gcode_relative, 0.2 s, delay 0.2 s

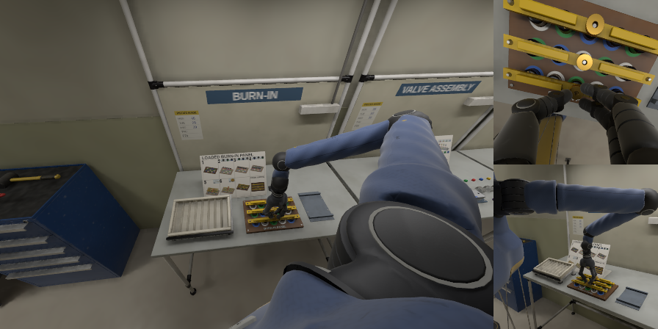R 456 -493 85, -1 -1 -100, -33 -95 1, 12, tips 0 -18 176, 15 17 178, -15 17 177. Base. Camera 123 -60 888, 62 -45 -64, -59 -81 0

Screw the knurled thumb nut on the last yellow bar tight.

G91 G1 X-0.5 Y-0.1 Z-0.3 A0.0 B0.0 C16.2 S15.1
